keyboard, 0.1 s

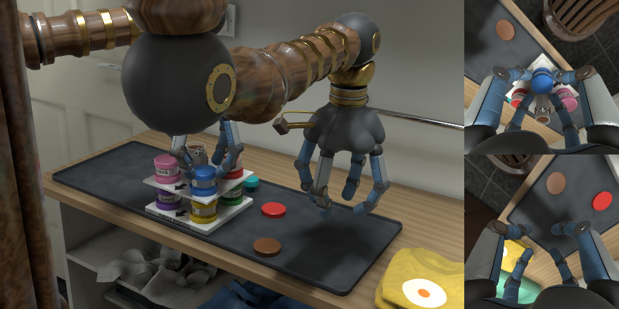R 189 449 849, 0 100 0, 59 0 81, 61, tips 0 -40 179, 41 0 179, 0 41 179, -41 0 179. L -51 432 962, 0 100 0, -58 0 -82, 60, tips 0 40 179, 40 0 178, 0 -40 179, -39 0 178. Base. Camera 571, 0 39 92, 100 -1 0

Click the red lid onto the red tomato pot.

R> a7 f2 w12 e2 L> a4 r13 w4
